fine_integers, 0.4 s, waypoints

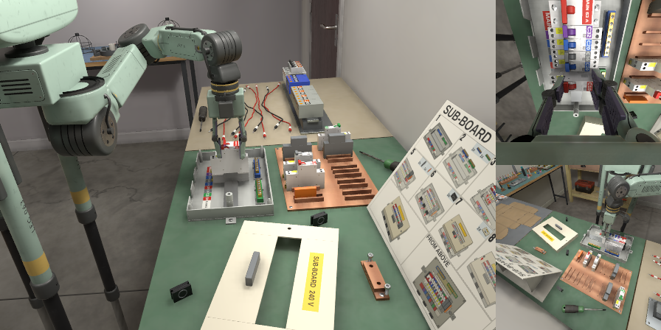R 539 67 112, -1 0 -100, 100 0 -1, 44. Base. Camera 587 -812 527, -1 88 -47, 100 -3 -6
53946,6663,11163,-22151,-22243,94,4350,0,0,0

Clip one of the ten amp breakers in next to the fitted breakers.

53897,6909,9524,-22173,-22238,93,3430,-2,0,0
